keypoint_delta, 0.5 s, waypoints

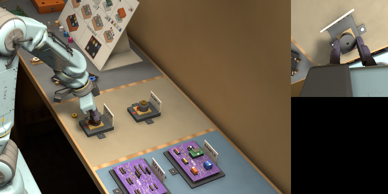R -77 995 1226, 40 91 7, 19 0 -98, 35. Camera 1057, 5 60 80, 100 -9 0

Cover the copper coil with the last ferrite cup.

R500514500502500490498500509
